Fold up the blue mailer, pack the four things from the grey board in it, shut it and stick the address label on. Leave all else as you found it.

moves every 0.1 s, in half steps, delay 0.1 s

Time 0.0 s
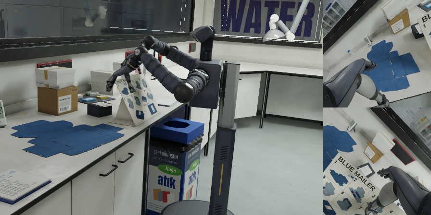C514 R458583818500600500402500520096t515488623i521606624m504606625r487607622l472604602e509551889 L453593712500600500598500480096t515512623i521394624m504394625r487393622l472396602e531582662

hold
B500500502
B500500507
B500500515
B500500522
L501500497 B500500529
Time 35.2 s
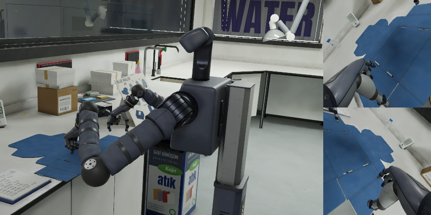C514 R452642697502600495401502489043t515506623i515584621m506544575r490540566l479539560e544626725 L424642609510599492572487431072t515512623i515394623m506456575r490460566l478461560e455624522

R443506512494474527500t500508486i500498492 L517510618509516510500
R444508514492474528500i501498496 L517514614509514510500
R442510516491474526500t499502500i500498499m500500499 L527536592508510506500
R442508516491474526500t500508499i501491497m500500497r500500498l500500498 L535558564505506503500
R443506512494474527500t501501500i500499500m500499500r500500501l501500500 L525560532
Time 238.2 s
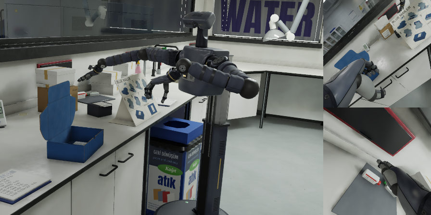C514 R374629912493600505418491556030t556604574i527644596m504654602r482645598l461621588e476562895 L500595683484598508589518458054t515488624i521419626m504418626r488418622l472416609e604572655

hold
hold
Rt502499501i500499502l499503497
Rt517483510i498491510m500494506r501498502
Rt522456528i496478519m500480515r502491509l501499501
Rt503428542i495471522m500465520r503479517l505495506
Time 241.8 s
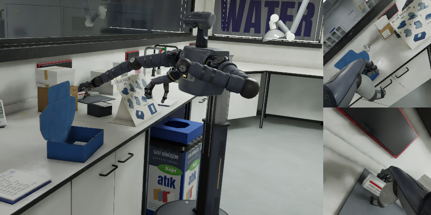C514 R359648921467591523425459552048t515515625i521577625m504579625r488579622l473588610e462577877 L500595683484598508589518458054t515488624i521419626m504418626r488418622l472416609e604571655

Rt500504500i500495500m500495500r500495500
Rt500504500i500496500m500495500r500495500
Rt500504500i500496500m500495500r500495500
Rt500504500i501496500m500495500r500495500
Rt500504500i501496500m500495500r500495500
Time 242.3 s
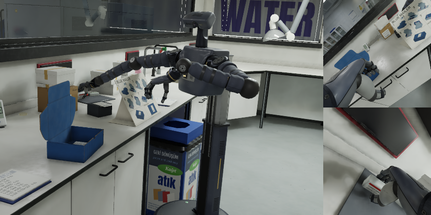C514 R359648921467591523425459552034t515521625i521570625m504571625r488572622l473589609e462577877 L500595683484598508589518458054t515488624i521419626m504418626r488418622l472416609e604571655

Rt500504500i500495500m500495500r500495500
Rt500504500i500495500m500495500r500495500
Rt500504500i500495500m500495500r500495500
Rt499502500i500498500m500495500r500495500
Rt500505498i500498499m500499499r500494500
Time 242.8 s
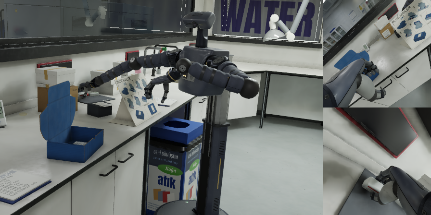C514 R359648921467591523425459552024t516525625i521564626m504564626r488564622l473589609e462577877 L500595683484598508589518458054t515488624i521419626m504418626r488418622l472416609e604571655

Rt501514496i499494498m500498498r500497499l500501500
Rt502522493i499490497m500496498r500497499
Rt501523493i499489496m500495498r500496499
Ri500488496r500497499l500499500
Rt501520494i500487496m500494498r500496499
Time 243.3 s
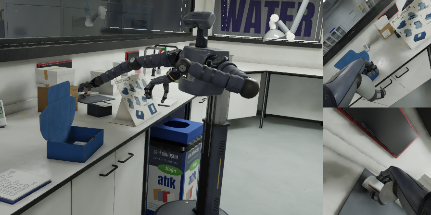C514 R359648921467591523425459552021t516528624i520564625m504564625r487562622l472590609e462577877 L500595683484598508589518458054t515488624i521419626m504418626r488418622l472416609e604571655

R500498500t500520494
R502492499l500499500
R504482499
R507468496
R512452492
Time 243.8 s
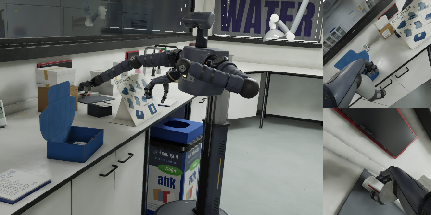C514 R360645920467591523425459552021t516528624i521564625m504563625r487562622l472587609e463575879 L500595683484598508589518458054t515488624i521419626m504418626r488418622l472416609e604571655

R523436486
R530428482m500495498l500499500
R521452487500500500500
hold
hold
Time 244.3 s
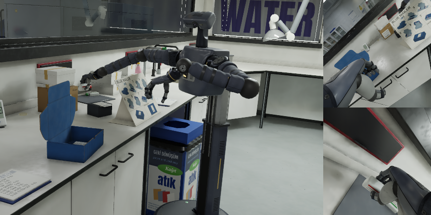C514 R365631917467591524425459552021t516528624i521564625m504563625r487562622l472586609e472564892 L500595683484598508589518458054t515488624i521419626m504418626r488418622l472416609e604571655

hold
R499500498
R502498499
R516486478497500497500t499521493r501496498l500499500
R541468439492500488500
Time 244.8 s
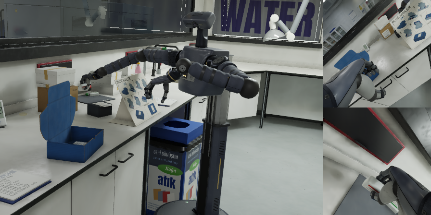C514 R365631916467592524425460552021t516528624i521564625m504563625r487562622l472586609e472564892 L500595683484598508589518458054t515488624i521419626m504418626r488418622l472416609e604571655

R560454412488500483500
R567448401488500481500
R570452398488494483500r500497499l500499500
R570460398491482484500
R573466399493474485500
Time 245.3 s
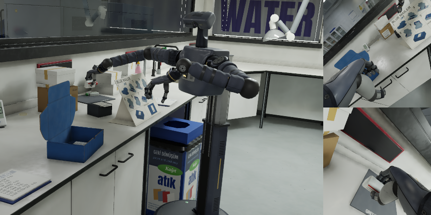C514 R382620891480597513419476553021t516528624i521564625m504563625r487562621l472584609e484561901 L500595683484598508589518458054t515488624i521419626m504418626r488418622l472416609e604571655

R573466399494470487500
R573466399494468487500
R574466397494468487500t498520494l501499500
R558474391494468489500
R525490381498466492500
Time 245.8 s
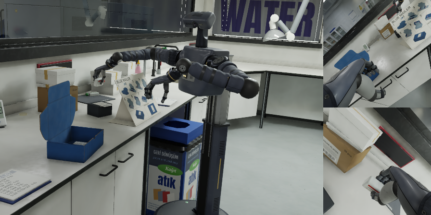C514 R402610863488599504405487529021t515528624i521563625m504563625r487562621l472584609e493561906 L500595683484598508589518458054t515488624i521419626m504418626r488418622l472416609e604571655

R503500371498464494500
R495504367499464496500
R495502367499464498500
R496500369499462498500e433484448 Le502500499
R500500401499472498500
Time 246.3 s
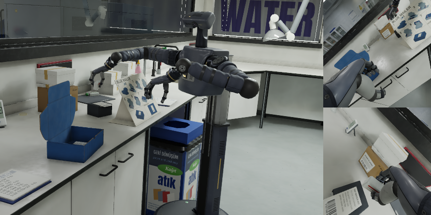C514 R403611828491600500401491495021t515527624i521563625m504563625r487562622l473583609e479560898 L500595683484598508589518458054t515488624i521419626m504418626r488418622l472416609e604571655

R500498454500488500500
hold
R499498504498500501500
hold
B500500502
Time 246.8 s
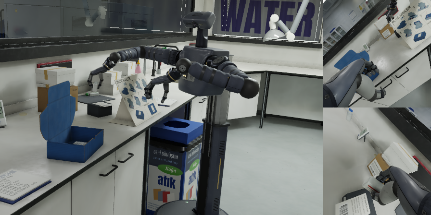C514 R402610818491600499401491486021t515527624i521563625m504563625r487562622l473583609e472558892 L500595683484598508589518458054t515488624i521419626m504418626r488418622l472416609e604571655

B500500510
B500500521
R501500497 B500500532
L503500497 B500500542
R501498497 B500500551
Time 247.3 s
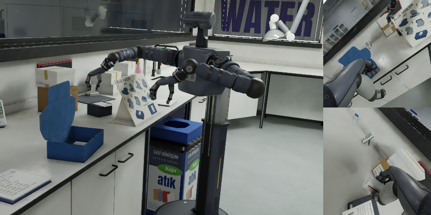C514 R401611806492600498403491479021t515527624i521563625m504563625r487562622l473583609e467558886 L508595678484598507592518464054t515488624i521419626m504418626r488418622l472416609e611571657

R501498497 B500500558
L502500499 B500500565
R501500497 B500500571
B500500575
B500500577
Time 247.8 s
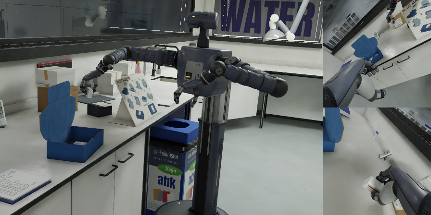C514 R403610764492600496410491456021t515527624i521563625m504563625r487562622l473583609e448558859 L538595666483598502598518488054t515488624i521419626m504418626r488418622l472416609e642571670

L503500501 B500500578
B500500578
B500500576
B500500573
B500500568
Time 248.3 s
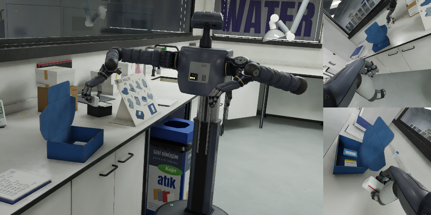C514 R418610715494600494427492432021t515527624i521563625m504563625r487562622l473583609e434558820 L576595661482598497597518517054t515488624i521419626m504418626r488418622l472416609e675571695

B500500561
B500500553
L498498501 B500500544
B500500535
R497500503 B500500525
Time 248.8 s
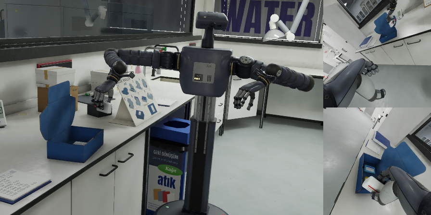C514 R438610685495600493443491419021t515527624i521563625m504563625r487562622l473583609e431558788 L603595665483598494591518536054t515488624i521419626m504418626r488418622l472416609e693571720

L497500499 B500500514
R497500503 L496500499
hold
hold
hold
